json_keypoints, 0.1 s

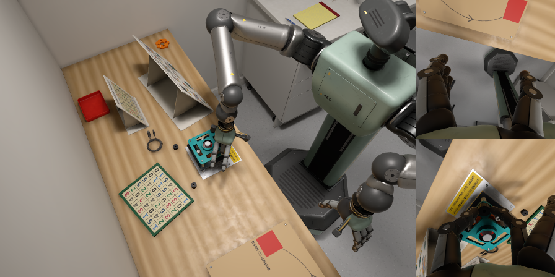R 494 -208 121, 4 3 -100, 82 57 5, 20, tips 0 -22 145, 23 103 128, 0 15 147, -23 103 128. L 439 281 278, 0 0 -100, 0 -100 0, 126, tips 0 76 145, 23 -74 147, 0 -74 147, -23 -74 147. Base. Camera 888 263 1222, -29 -43 -86, -80 61 -4
{"right": {"points": [488.8, -212.0, 240.5, 477.4, -219.2, 119.6, 509.8, -196.5, 121.7], "thumb": [0.0, -22.1, 145.4], "index": [23.0, 103.1, 128.5], "middle": [0.0, 15.1, 147.4], "ring": [-23.0, 103.1, 128.5]}, "left": {"points": [439.3, 281.7, 397.7, 439.2, 208.2, 277.9, 439.3, 354.3, 277.5], "thumb": [0.0, 75.7, 144.9], "index": [23.0, -74.1, 146.5], "middle": [0.0, -74.1, 146.5], "ring": [-23.0, -74.1, 146.5]}, "base": [0.0, 0.0, 0.000]}

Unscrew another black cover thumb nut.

{"right": {"points": [490.8, -212.5, 239.7, 487.5, -217.6, 119.3, 498.0, -195.5, 120.5], "thumb": [0.0, -12.5, 142.6], "index": [23.0, 103.4, 128.3], "middle": [0.0, -0.4, 140.9], "ring": [-23.0, 103.4, 128.3]}, "left": {"points": [439.6, 282.1, 397.6, 439.5, 208.7, 277.8, 439.6, 354.8, 277.4]}}
